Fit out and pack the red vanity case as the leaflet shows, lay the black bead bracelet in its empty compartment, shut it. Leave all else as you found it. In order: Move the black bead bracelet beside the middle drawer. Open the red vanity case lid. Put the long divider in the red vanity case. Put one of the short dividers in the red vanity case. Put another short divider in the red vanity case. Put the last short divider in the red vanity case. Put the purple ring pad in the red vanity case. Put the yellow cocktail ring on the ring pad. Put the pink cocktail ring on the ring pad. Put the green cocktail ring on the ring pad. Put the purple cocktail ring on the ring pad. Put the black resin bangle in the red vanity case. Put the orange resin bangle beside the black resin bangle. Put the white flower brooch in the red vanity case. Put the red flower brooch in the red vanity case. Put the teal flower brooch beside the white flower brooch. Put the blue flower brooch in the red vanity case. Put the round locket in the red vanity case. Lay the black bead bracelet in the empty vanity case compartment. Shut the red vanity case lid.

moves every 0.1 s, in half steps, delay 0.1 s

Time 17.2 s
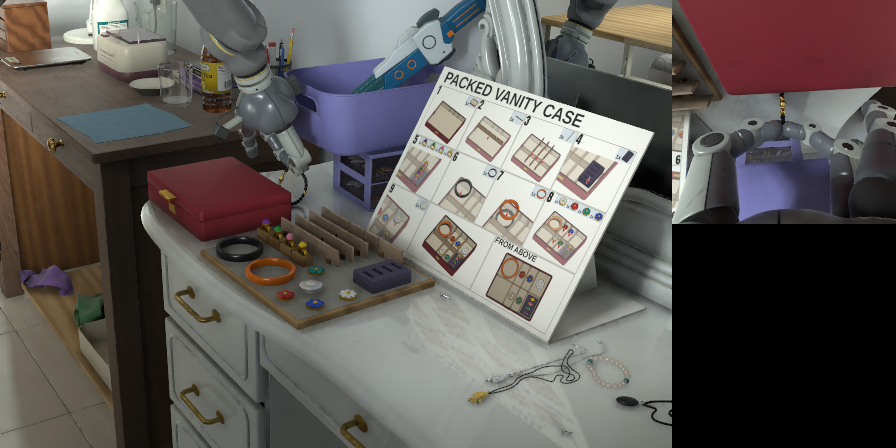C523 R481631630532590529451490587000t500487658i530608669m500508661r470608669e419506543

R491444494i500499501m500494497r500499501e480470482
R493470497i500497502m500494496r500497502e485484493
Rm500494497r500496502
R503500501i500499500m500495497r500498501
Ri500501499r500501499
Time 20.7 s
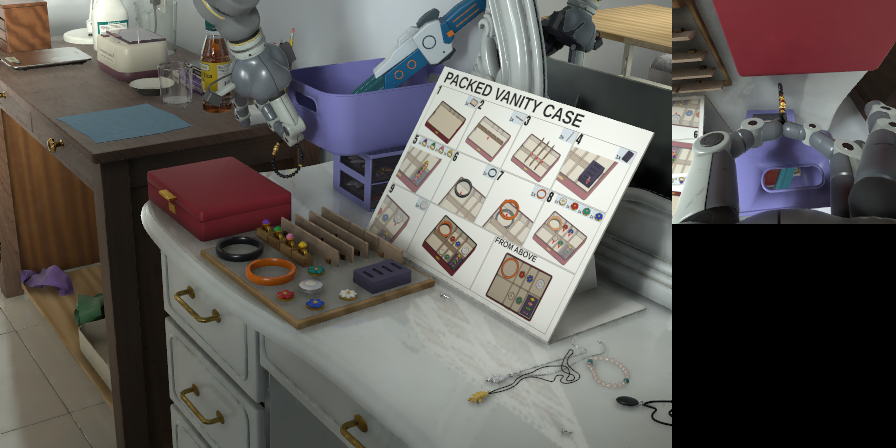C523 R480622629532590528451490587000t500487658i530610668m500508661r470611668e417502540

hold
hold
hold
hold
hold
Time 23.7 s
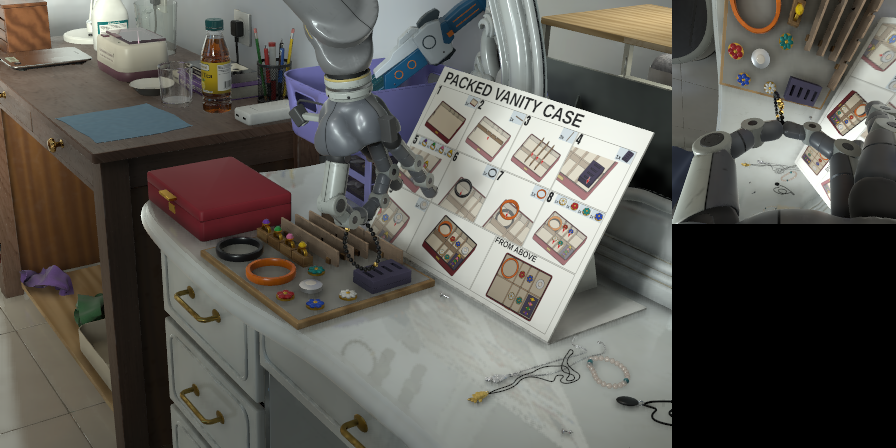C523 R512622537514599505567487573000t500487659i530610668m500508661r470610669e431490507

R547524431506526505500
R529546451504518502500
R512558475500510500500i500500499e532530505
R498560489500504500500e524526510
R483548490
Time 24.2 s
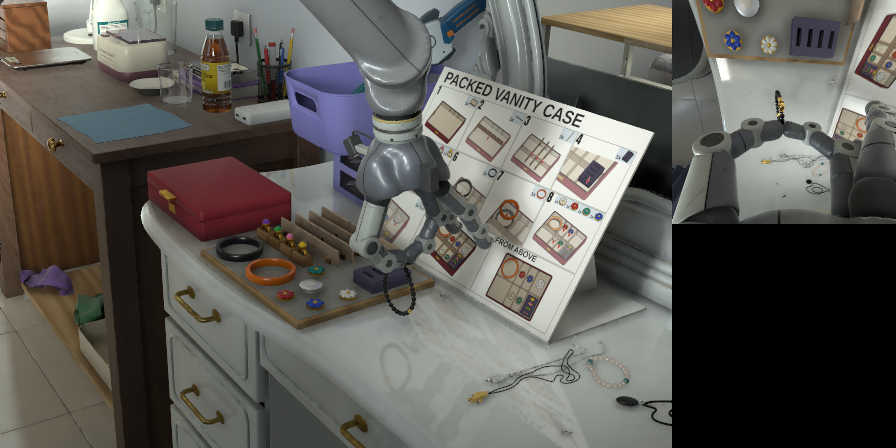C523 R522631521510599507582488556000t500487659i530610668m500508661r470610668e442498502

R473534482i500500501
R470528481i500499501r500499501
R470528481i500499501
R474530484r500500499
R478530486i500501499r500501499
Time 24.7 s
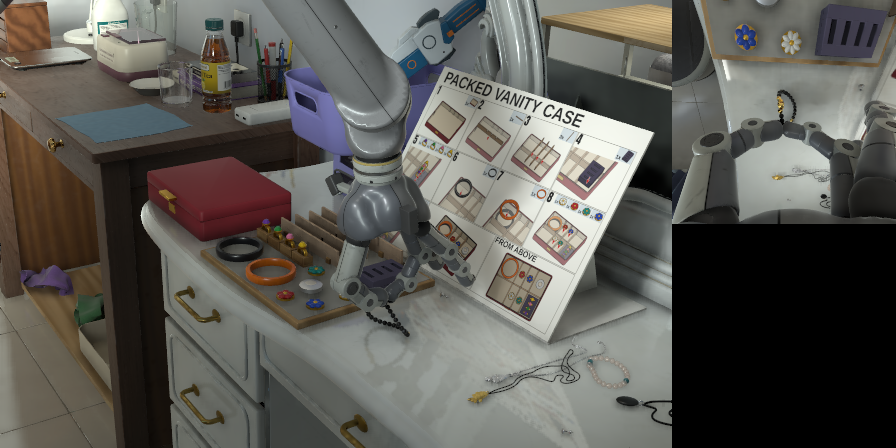C523 R516642516510599507582488556000t500487659i530609669m500508661r470610669e444499501

R483530490
R487530492
R490528492
R493526493
R495516496
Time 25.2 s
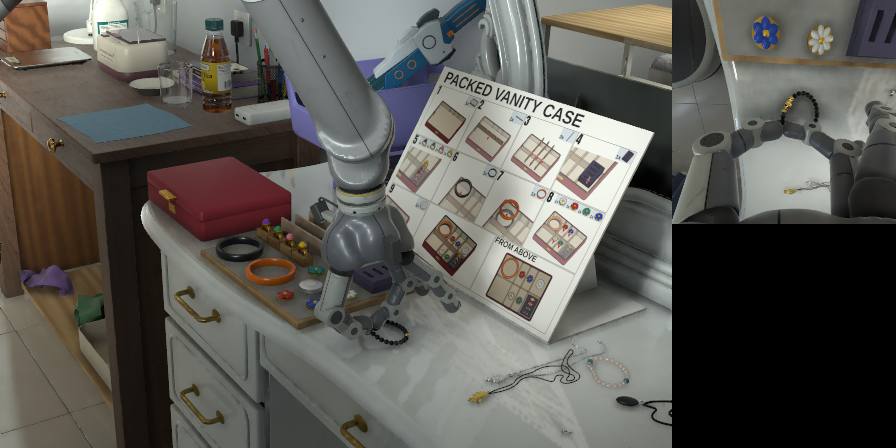C523 R512650513510599507582488556000t500487659i530610668m500508661r470611668e447502500

hold
hold
hold
hold
hold
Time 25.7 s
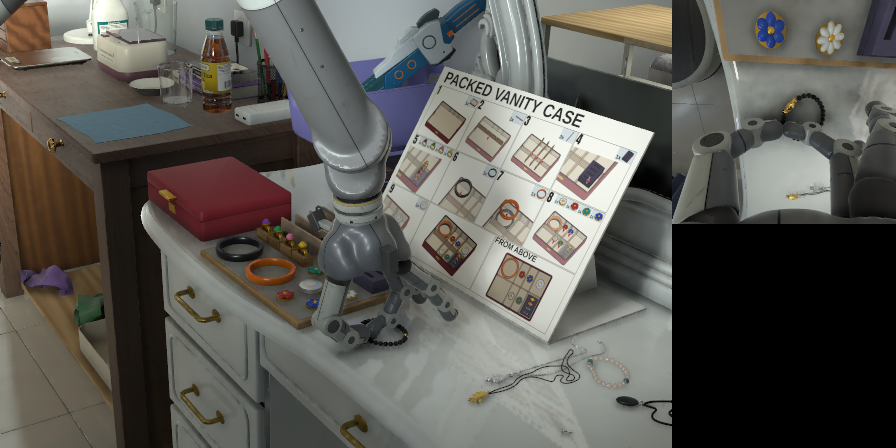C523 R511652513510599507582488556000t500487659i530610668m500508661r470611668e448502500

hold
hold
hold
hold
hold
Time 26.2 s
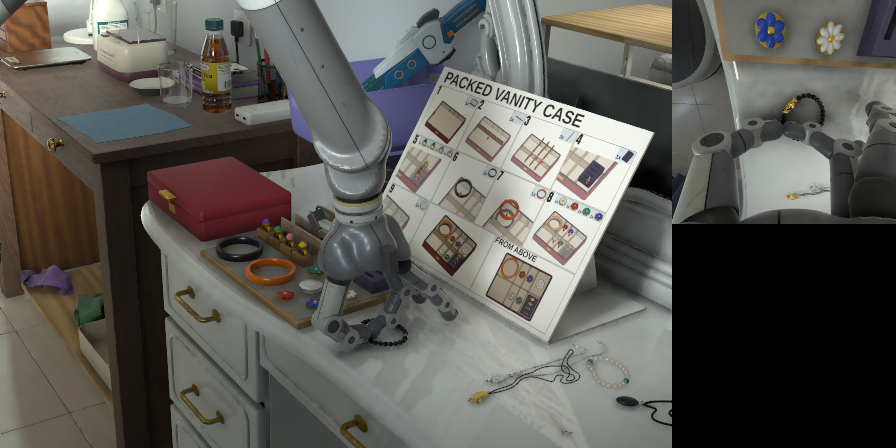C523 R511652513510599507582488556000t500487659i530610668m500508661r470611668e448502500

Rm500496497
Rt500501499i500504497m500499498r500503498
Rt500497499i500510493m500505499r500510493
Rt500494499i500512491m500509499r500512491
Rt500494500i500510492r500511491
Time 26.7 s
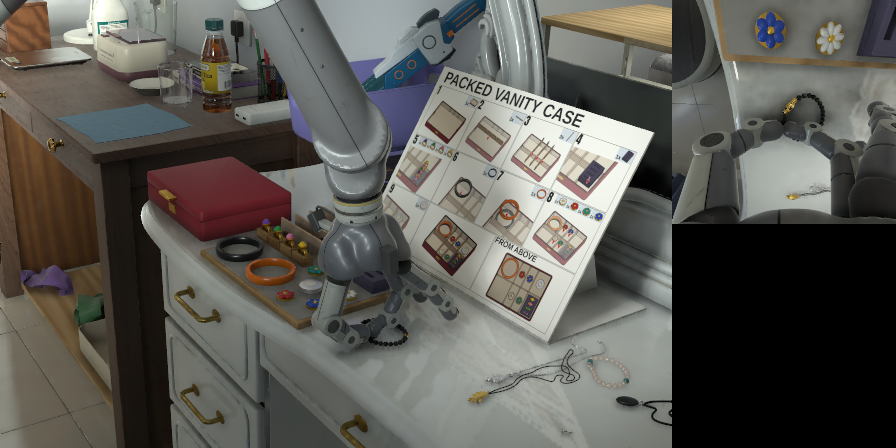C523 R511652513510599507582488556000t500487658i530614665m500509660r470614665e448502500

Ri500506495r500506495
hold
hold
hold
hold
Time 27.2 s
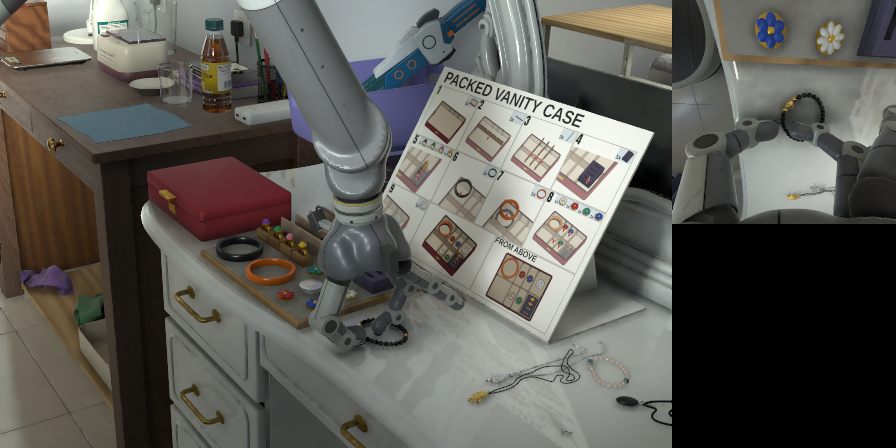C523 R511652513510599507582488556012t500481658i530624657m500517660r470625657e448502500

R500496500
R500478500
R500456500
R500428500
R500412500
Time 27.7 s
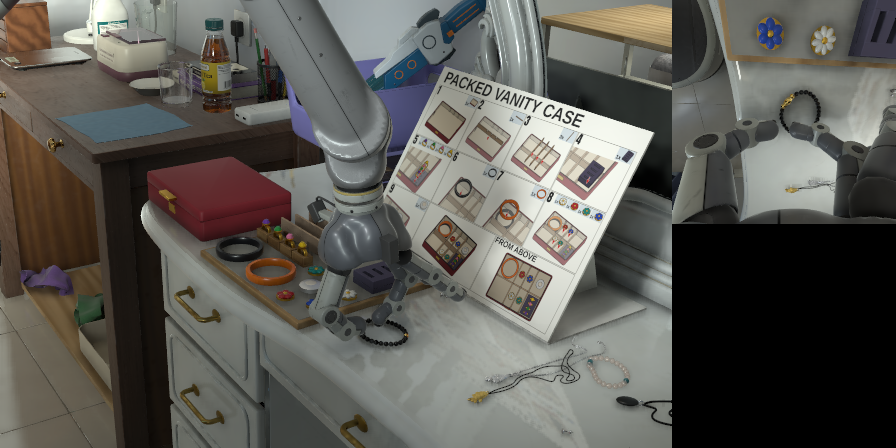C523 R511647513510599507582488556012t500481658i530624657m500517660r470625657e445499499

R500418500
R500436500
R502464499
hold
R500500500
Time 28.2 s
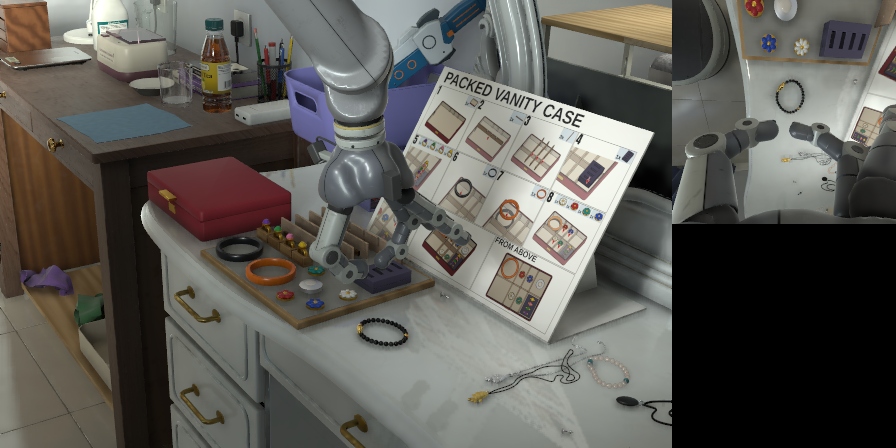C523 R511628513510599507582487556012t500481658i530624657m500517660r470625657e435490497

hold
hold
hold
hold
hold
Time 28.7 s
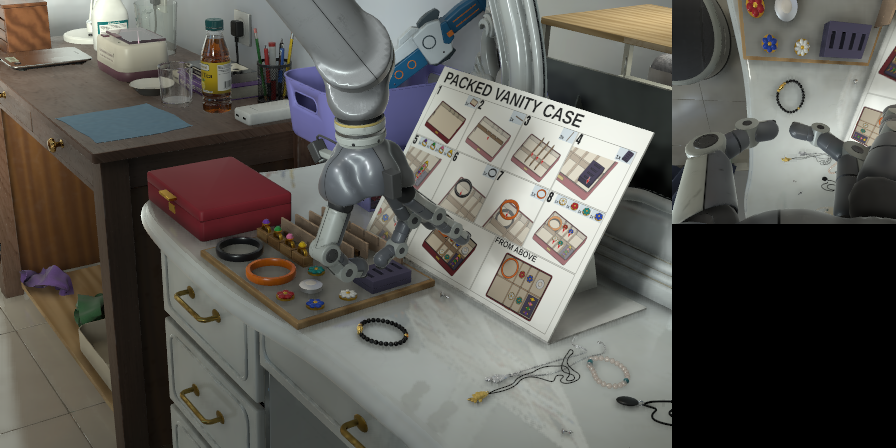C523 R511628513510599507582488556012t500481658i530624657m500517660r470625657e435490498

hold
hold
hold
hold
hold
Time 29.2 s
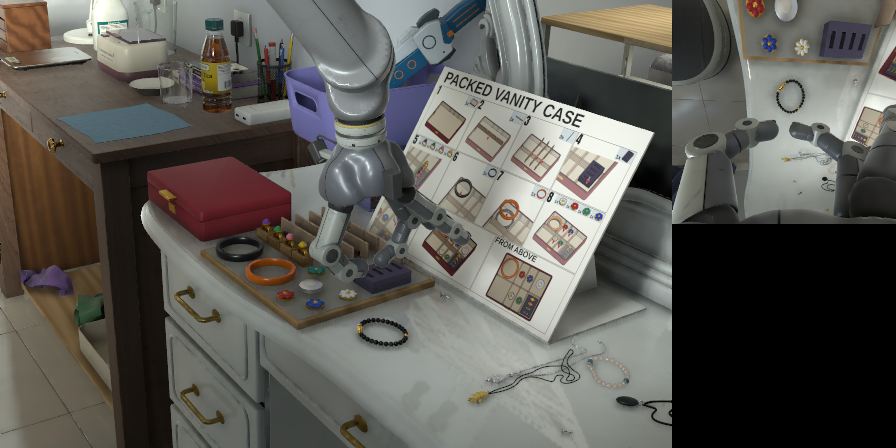C523 R511628513510599507582488556012t500481658i530624657m500517660r470625657e435490498

Rt500494506i500497503m500506506r500497503
Rt500475517i500487510m500526517r500487510
Rt500448521i500477516m500552520r500479515
Rt500437513i500472517m500561512r500472517
Ri500478512m500543502r500477512
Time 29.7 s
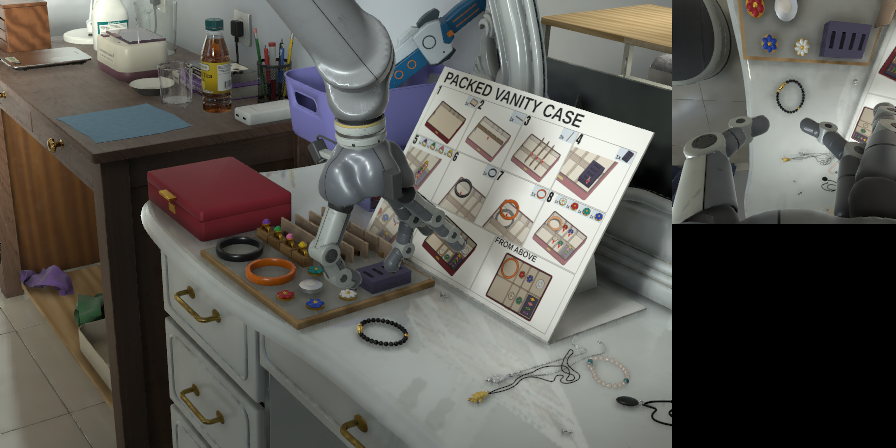C523 R511628513510599507582488556058t500460674i530613666m500542677r470613666e435490498

Rt500472497
Rt500486496m500511497
hold
hold
hold
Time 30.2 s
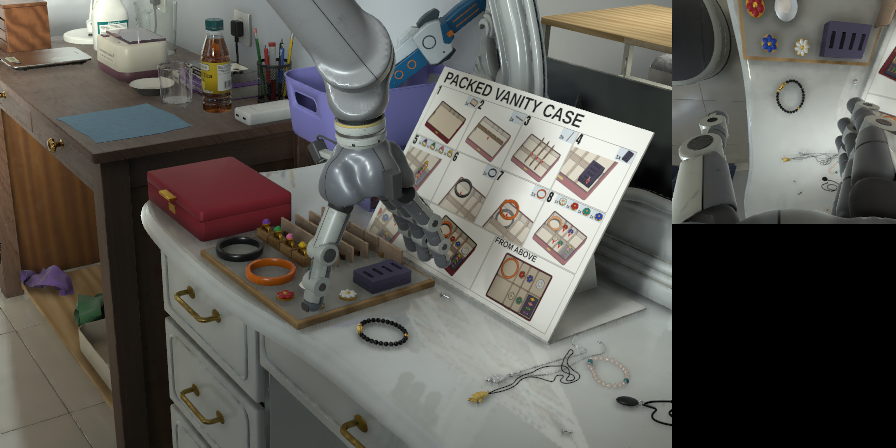C523 R511628513510599507582488556152t500409677i530591678m500589678r470591678e435490498

R476498529501500497500t500502499i500496500m500497500r500496500
R450496558504500495500t500511500i500488500m500488500r500488500
R430492579505500494500t500512500i500489500m500488500r500488500
R423490589504502492500t500511500i500490500m500489500r500489500
R419490594504502492500t500508500i500490500m500489500r500489500
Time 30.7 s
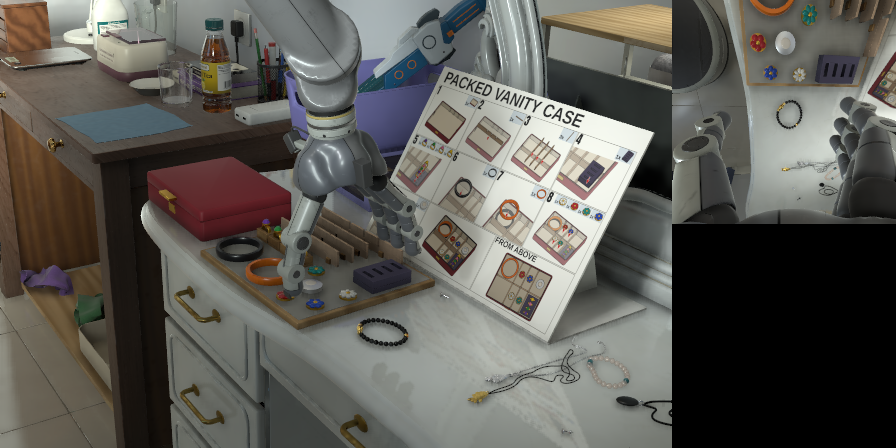C523 R502628524513599509582484555139t500417676i530581679m500579679r470580678e428486500

R417492595504500492500t500506500i500489500m500489500r500488500
R419492594505500494500t500506500i500490500m500489500r500488500
R419492594505500494500t500507500i500490500m500489500r500488500
R418492592504500492500t500507500i500490500m500489500r500488500
R419490594504500492500t500508499i500490500m500489500r500488500e449492525
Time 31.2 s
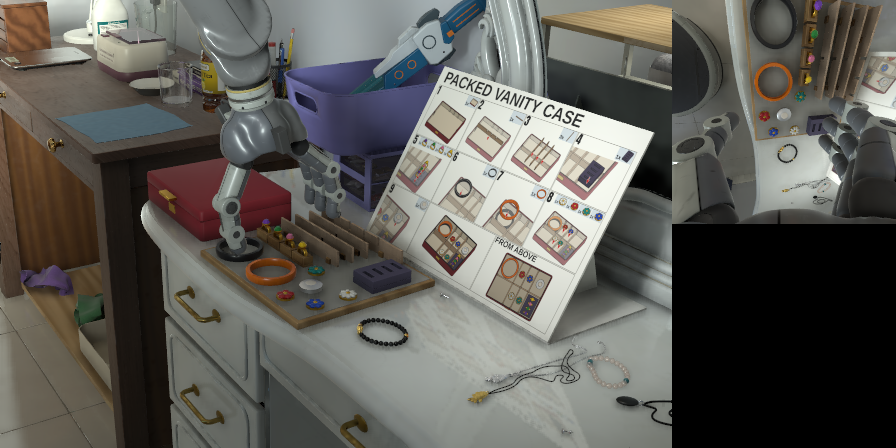C523 R477625553522597514581474553110t500428677i530564679m500562678r470561678e408480511

R419492594505500494500t500509499i500489500m500489500r500489500e460494520
R421492593505500494500t500509499i500489500m500496500r500495500e460498523
R419492594505502494500t500510500i500496500m500495500r500496500e458500527
R417492595506502491500t500511500i500496500e459504528
R421492593506502491500t500505500i500500499m500500499r500499500e463506530
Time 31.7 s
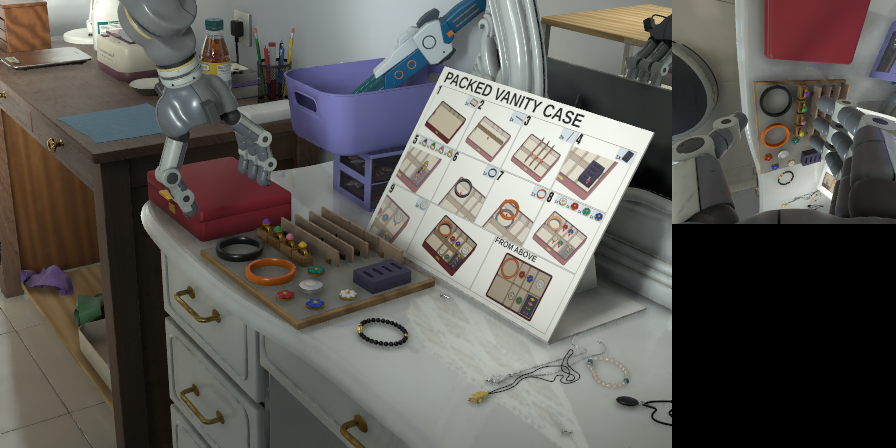C523 R456623577528594518579467552089t500439676i530551679m500551678r470550678e398480517

R422492592505502494500t500501500i500497500m500498500r500497500e459508535
R423492589505500494500t500503500i500498500m500499500r500499500e452512540
R423492589505500494500t500505500
R435494576505500494500r500501500
R452494557504500495500t500501500i500499500m500499500r500499500
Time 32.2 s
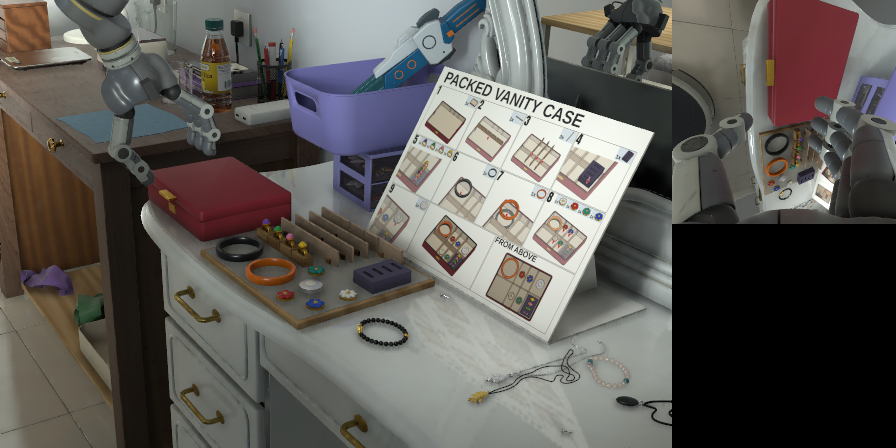C523 R434620602534591522577459549079t500446676i530549678m500549678r470548678e386483527

R473496531502500496500t500504500i500497500m500497500r500498500
Rt500501500i500500499m500500499r500501500
R500500500t500501500i500501500m500501500r500501500
hold
hold
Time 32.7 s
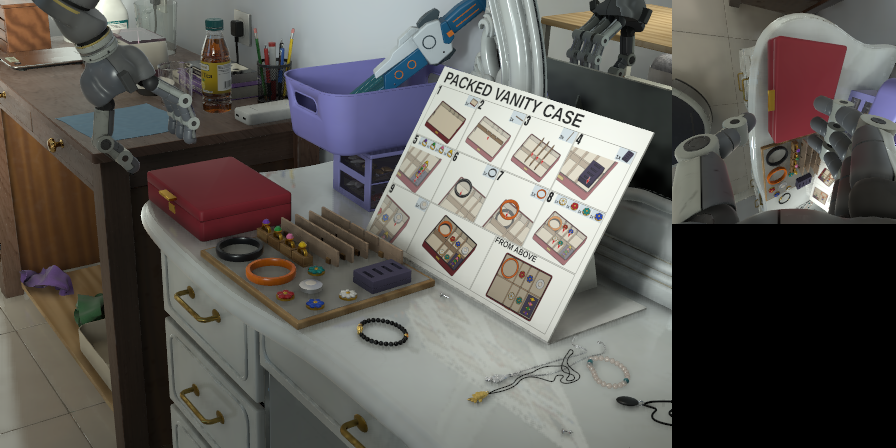C523 R427620610537590523576456548075t500449676i530548678m500548678r470548678e380485530

hold
hold
hold
hold
hold
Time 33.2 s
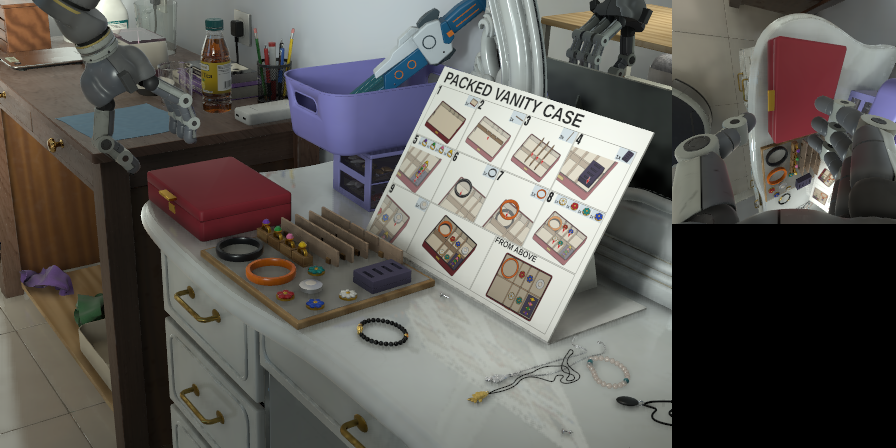C523 R427620610537590523576456548076t500449676i530549678m500549678r470548678e380485530

hold
hold
R501504502
R509526506
R520550511
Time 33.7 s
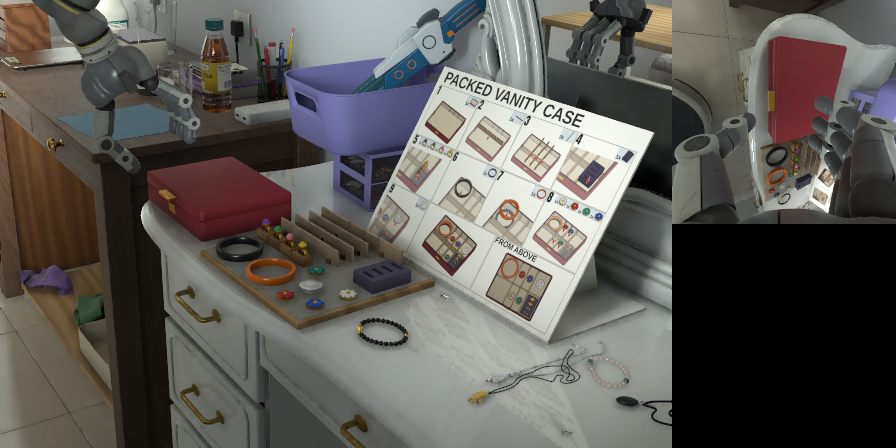C523 R427621611537590524576456548076t500449676i530549678m500549678r470548678e380486533

R525560515
R526560514
R526556514
R526548514
R525524515
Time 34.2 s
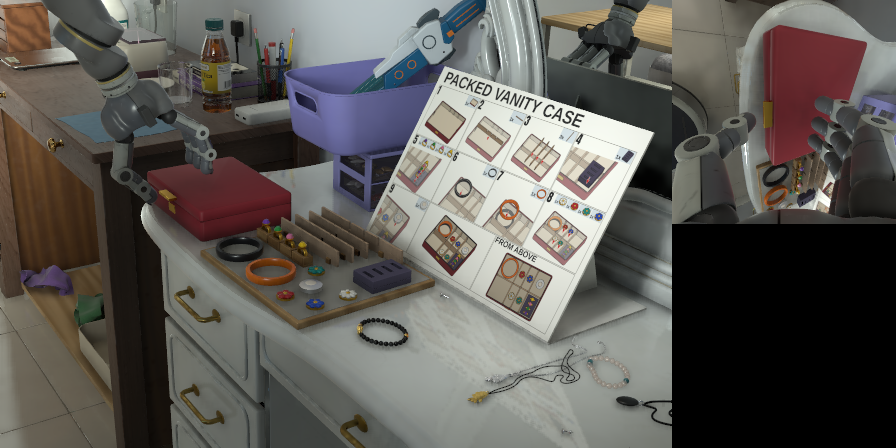C523 R434636614537590523576456549076t500449676i530549678m500549678r470548678e382495544

R521496513
R513472508502500499500
R508454504503500498500
R512432507504500495500t500503500
R518414509504500492500
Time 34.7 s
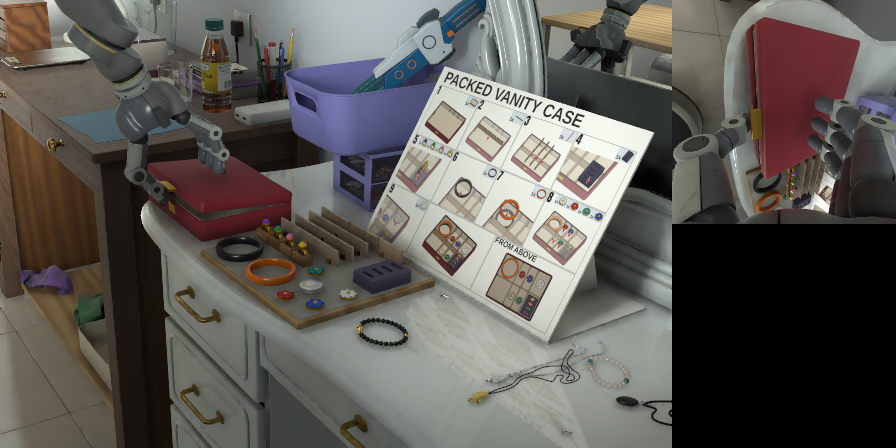C523 R438632617538589524575455548078t500447676i530549678m500549678r470548678e385493542

R527408515504500492500
R534410521504500492500t500503500
R541416525503500493500
R549422529503500493500
R556430537505500494500t500502499
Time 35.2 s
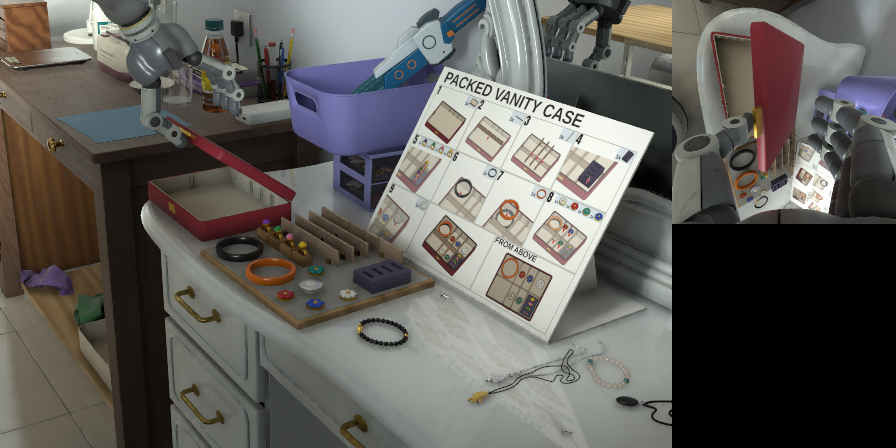C523 R446609622544586528572448546076t500449676i530549678m500549678r470548678e386487533

R561438540505500494500
R570448542504502492500
R574458544504500492500
R573470547504500492500
R571480544505500494500
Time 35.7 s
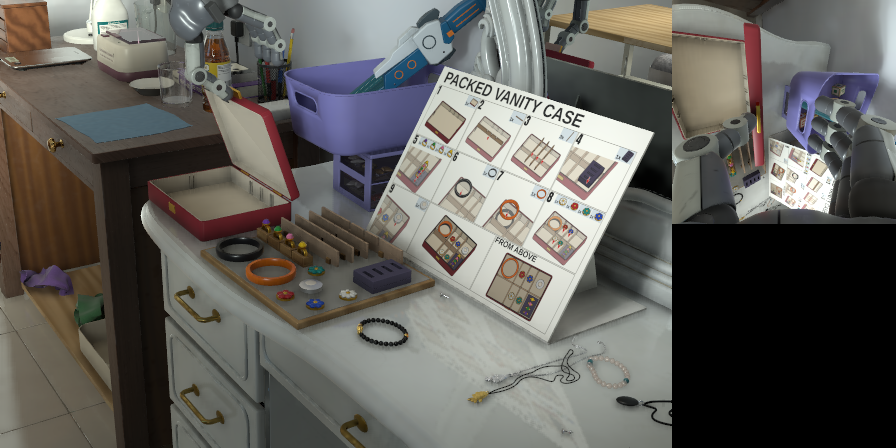C523 R466592635549581531568442544075t500451675i530549678m500549678r470548678e395490536

R559488537505500494500t500499501
R546494529504500495500
R525498515
R508500504
hold
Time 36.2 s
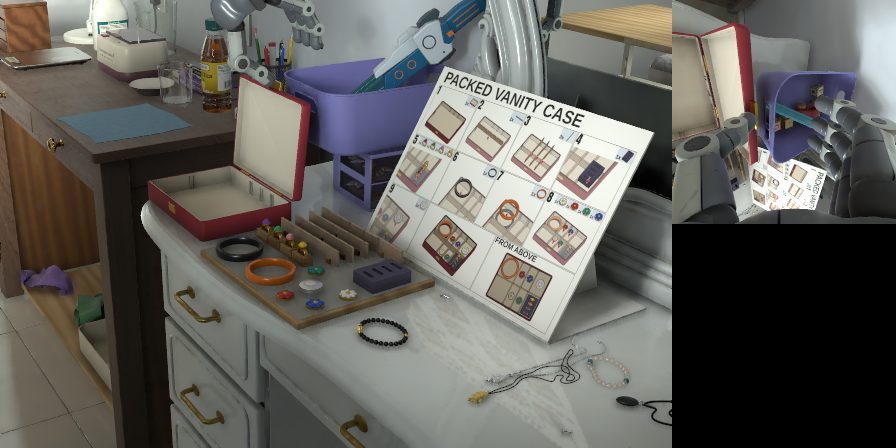C523 R479590643552579533567439542076t500450676i530549678m500549678r470548678e400495541

R497498499
hold
hold
hold
hold
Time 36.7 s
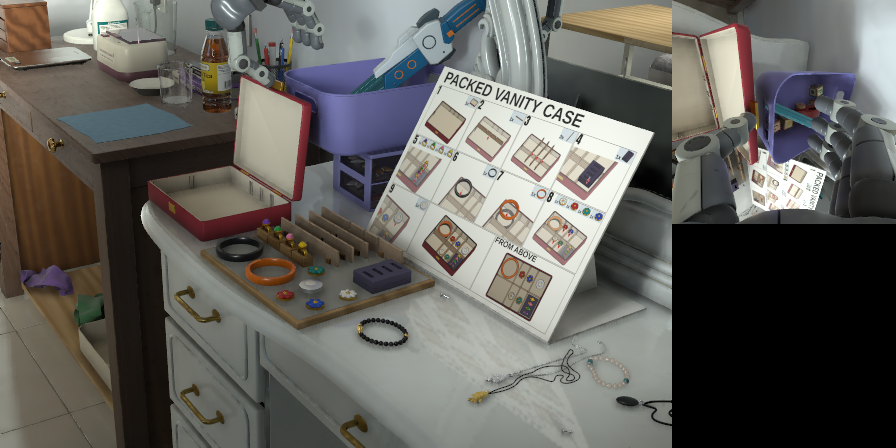C523 R479590643552579533566438542076t500450676i530549678m500549678r470548678e400495541

hold
hold
hold
hold
hold
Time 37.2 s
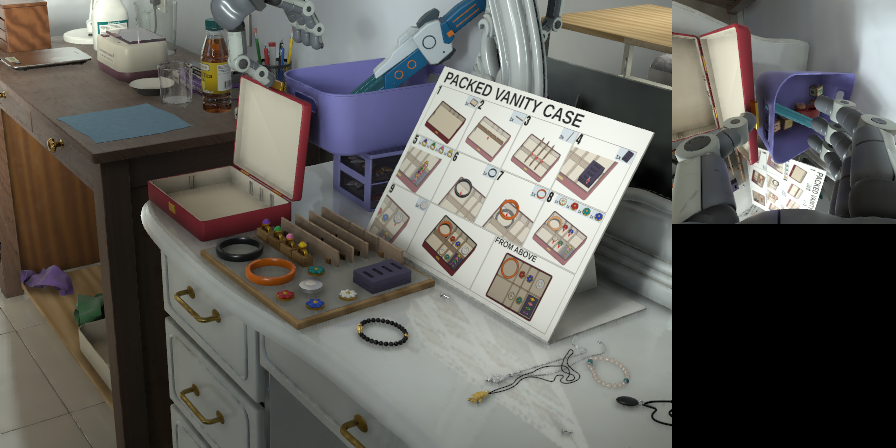C523 R479590643552578533566438542076t500450676i530549678m500549678r470548678e400495541

hold
hold
hold
hold
hold
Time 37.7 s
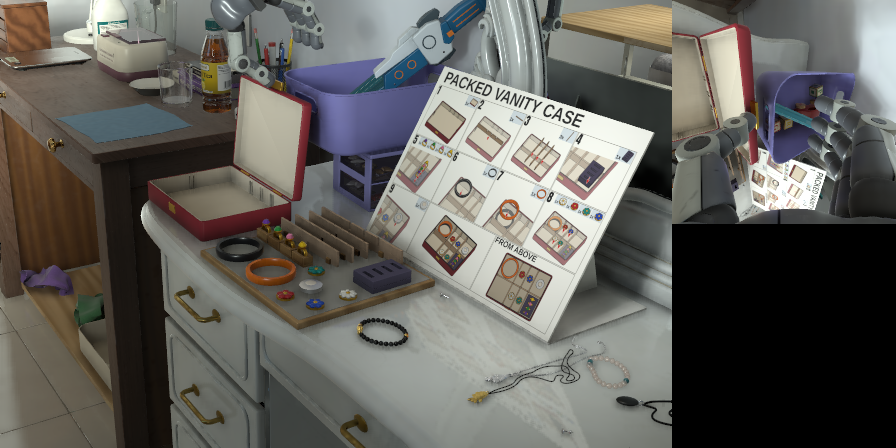C523 R479590643552579533566438542076t500450676i530549678m500549678r470548678e400495541

hold
hold
hold
hold
hold
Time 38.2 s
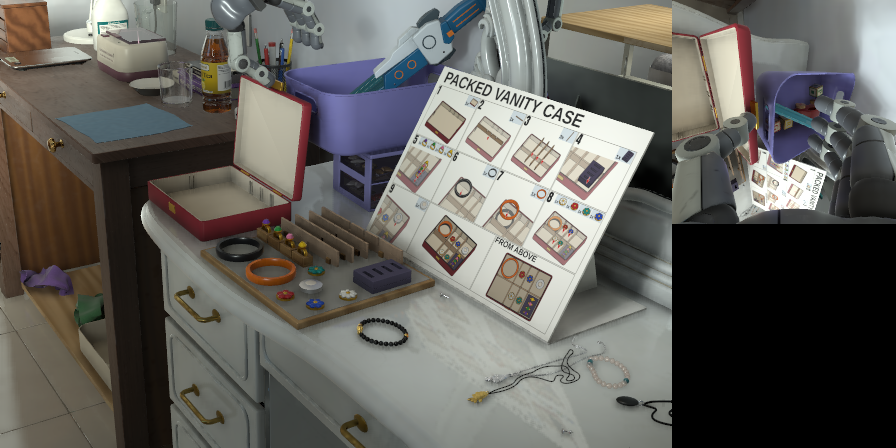C523 R479590643552579533566438542076t500450676i530549678m500549678r470548678e400495541

hold
hold
hold
hold
hold
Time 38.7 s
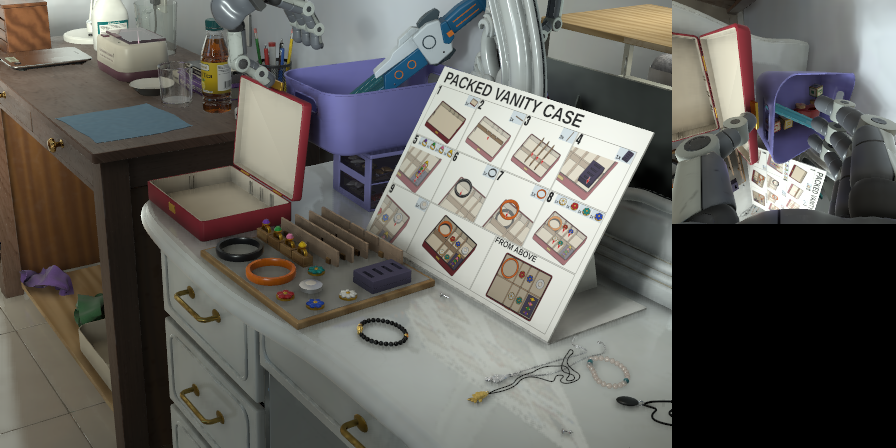C523 R479590643552579533566438542076t500450676i530549678m500549678r470548678e400495541

hold
hold
hold
hold
hold
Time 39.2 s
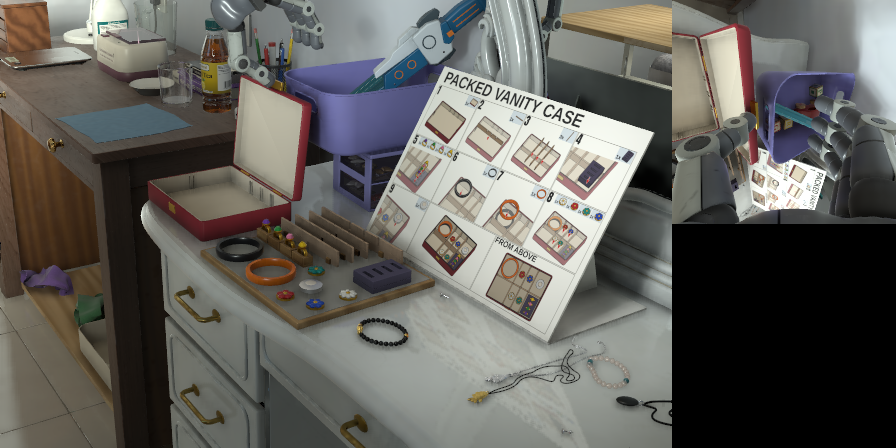C523 R479590643552579533566438542076t500450676i530549678m500549678r470548678e400495541

hold
hold
hold
hold
hold
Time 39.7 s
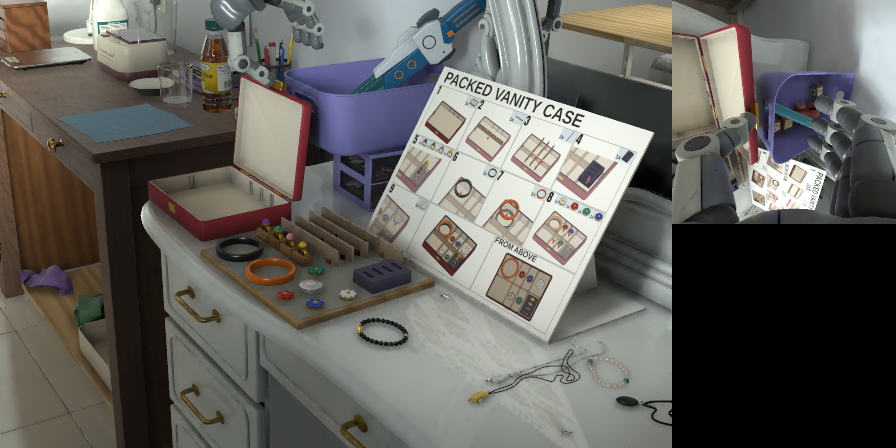C523 R479590643552579533566438542076t500450676i530549678m500549678r470548678e400495541

hold
hold
hold
hold
hold
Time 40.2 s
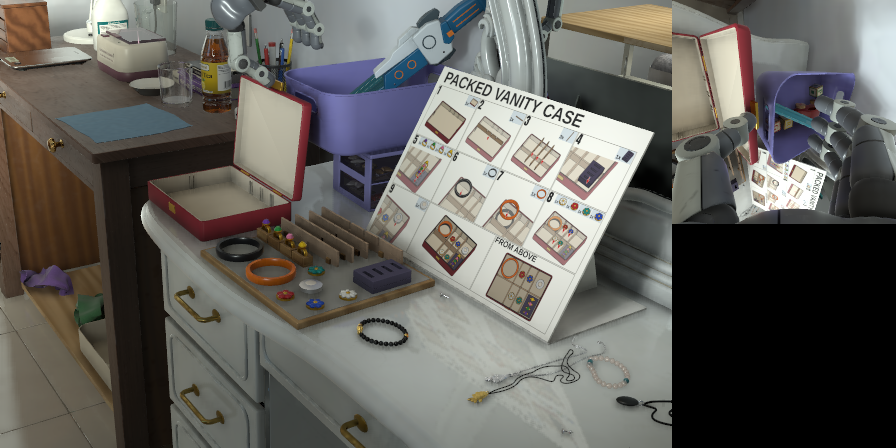C523 R479590643552579533566438542076t500450676i530549678m500549678r470548678e400495541

hold
hold
hold
hold
hold
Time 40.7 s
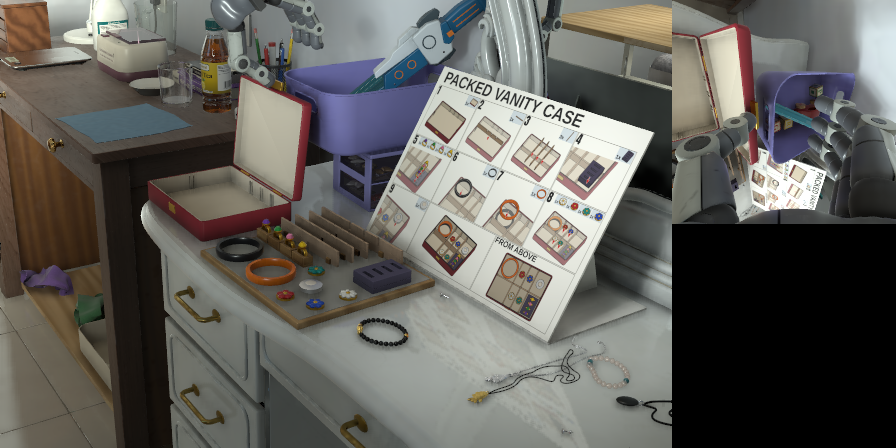C523 R479590643552579533566438542076t500450676i530549678m500549678r470548678e400495541

hold
R469492480t500506500i500494500m500494500r500494500
R441488456t500512500i500488500m500488500r500488500
R434494429496500505500t500512500i500488500m500488500r500488500
R448512410491500511500t500512500i500488500m500488500r500488500
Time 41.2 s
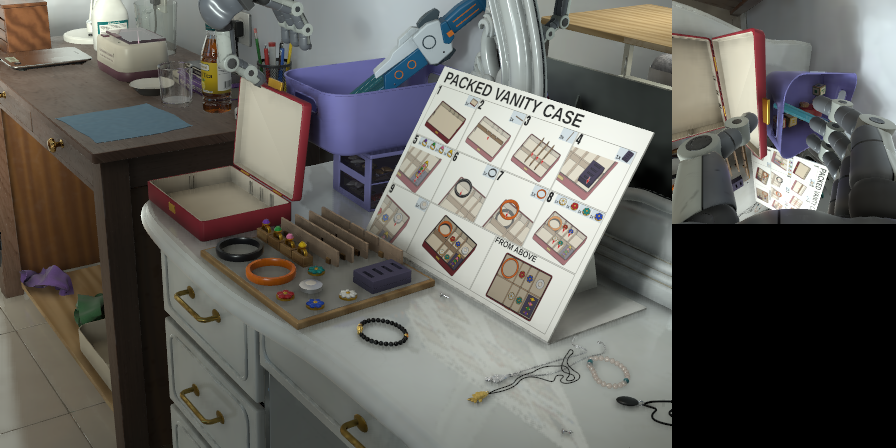C523 R470588636552579533566438542062t500456676i530541678m500542678r470541678e393488533

R477534395488498518500t500513500i500488500m500488500r500488500
R498550390486498522500t500513500i500487500m500488500r500488500
R518558391484500526500t500513500i500487500m500488500r500488500
R532564398482500527500t500513500i500487500m500488500r500487500
R552566413481498530500t500506500i500497500m500496500r500497500
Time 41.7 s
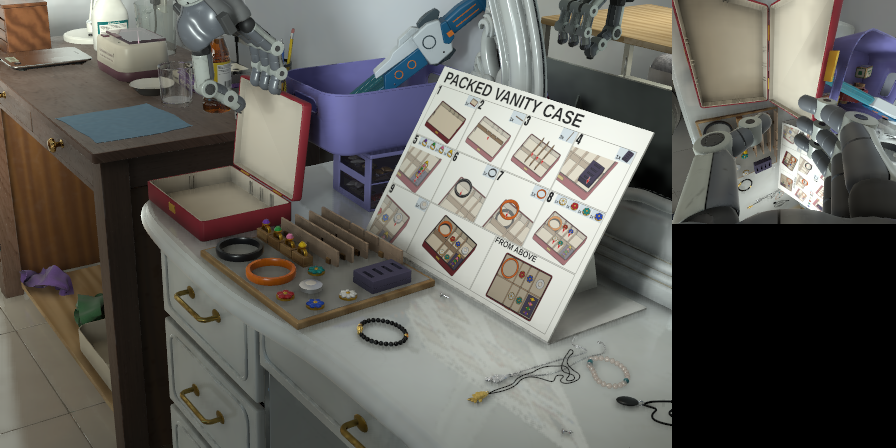C523 R467600607536590524575457549027t500474676i530523679m500524678r470523678e401482521

R572568432481498530500t500505498i500497499m500497499r500497499
R593568456483498528500t500505500i500495500m500494500r500495500
R607564476482500527500t500503499i500497500m500498500r500497500
R609558489484500523500t500501500i500498500m500499500
R603552495487498521500t500501500i500499500m500499500r500499500
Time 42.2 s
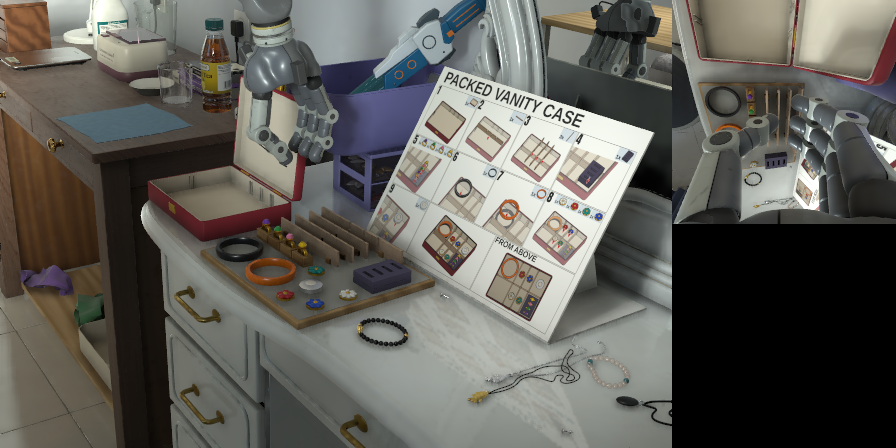C523 R487617594514599509582484555012t500481676i530517678m500517678r470517678e424494525

R583550497490498517500t500504499i500497499m500497499r500497499
R558552497492500510500t500501500i500499500m500499500r500499500
R532538500498500504500t500503499i500497499m500498499r500497499
R512514499500500500500t500501500i500499500m500500501r500499500
Rt500503499i500498499m500498499r500498499
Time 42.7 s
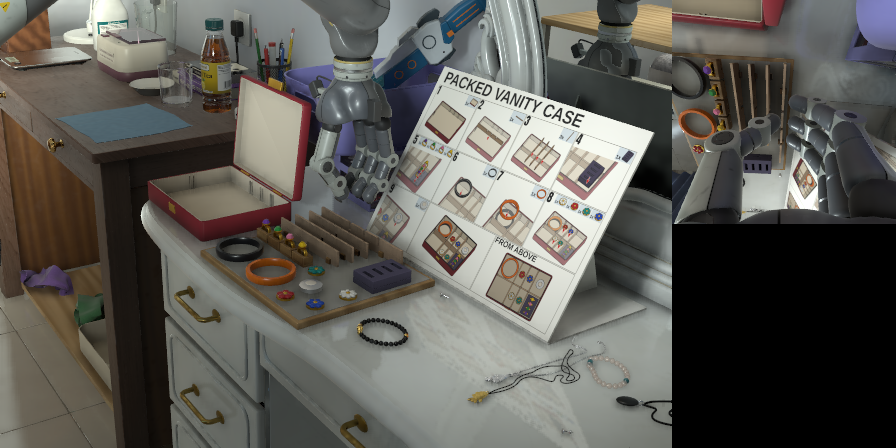C523 R507631593499600500582501557008t500484675i530514678m500516678r470514678e443517532

Rt500503499m500498500
Rt500499501i500501500m500499500r500501500
Ri500501501r500501501
hold
hold
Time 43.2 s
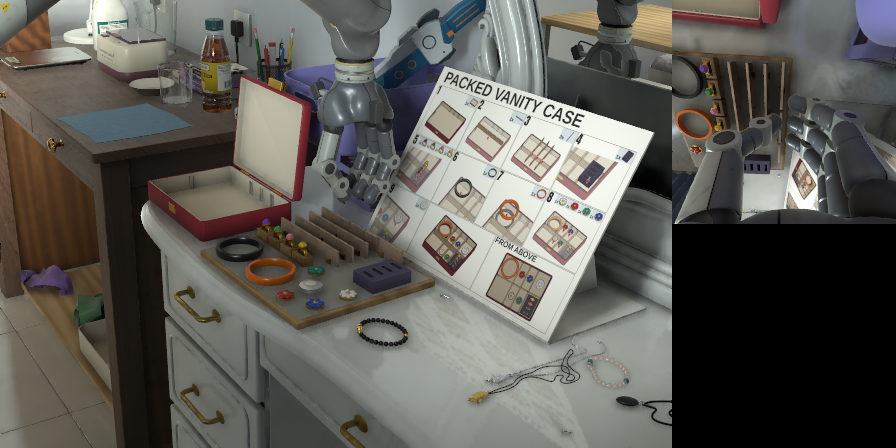C523 R507631593500600500582500557006t500485675i530514678m500514678r470514677e443517532

hold
hold
hold
hold
R498522501
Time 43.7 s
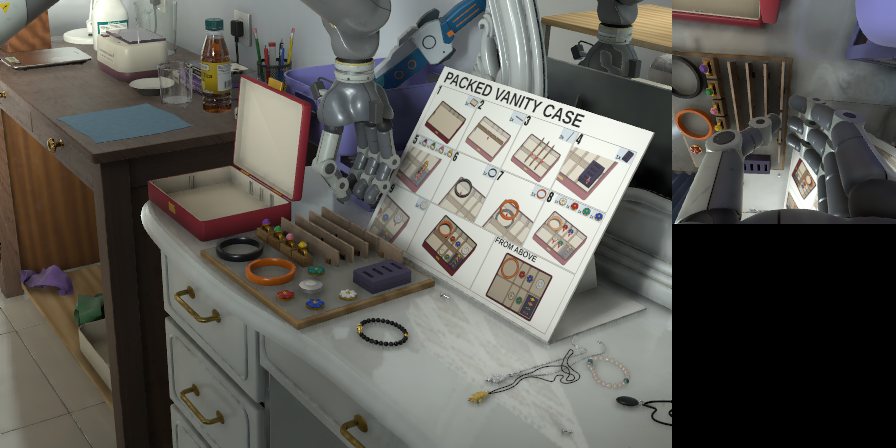C523 R507631593500600500582500557007t500484676i530514678m500515678r470515678e443517532

R498542501
R498548501
R500538500
R499530498
R500522500
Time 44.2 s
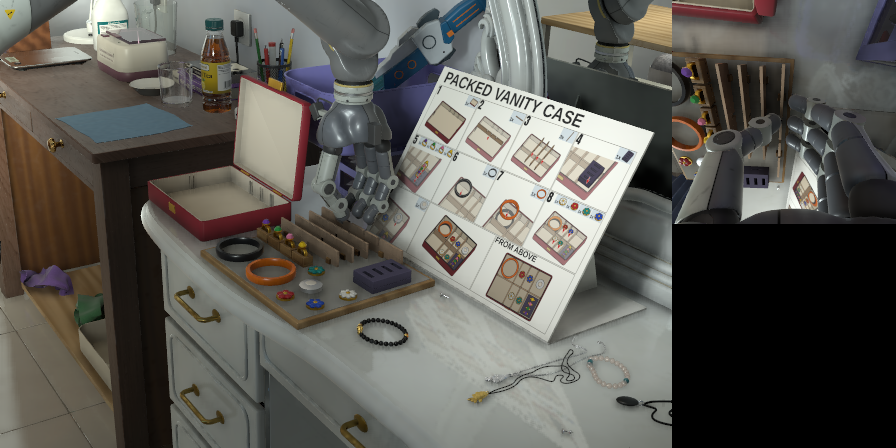C523 R506640593500600500582500557007t500484676i530514678m500515678r470515678e445521534

R500512500
R500504500
hold
hold
hold
